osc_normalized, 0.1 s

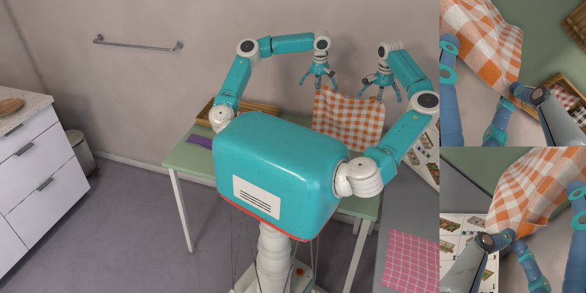R 562 -136 334, 10 2 -99, 97 24 10, 0, tips 0 -5 124, 75 0 122, 0 6 122, -75 0 122. L 497 106 349, 10 2 -99, -96 -24 -10, 0, tips 0 5 125, 75 0 122, 0 -5 128, -76 0 122. Base. Camera -739 -462 1095, 56 55 -62, 64 -76 -9

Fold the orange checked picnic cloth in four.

[0.025, 0.011, -0.038, -0.011, 0.021, 0.010, 1.00, 0.000, 0.000, 0.000, 0.000, 0.000, 0.000, 0.000, 0.000, 0.000, 0.000, 0.000, 0.000, 0.011, 0.012, -0.030, -0.011, 0.014, 0.008, 1.00, 0.000, 0.000, 0.000, 0.000, 0.000, 0.000, 0.000, 0.000, 0.000, 0.000, 0.000, 0.000, 0.000, 0.000, 0.000]
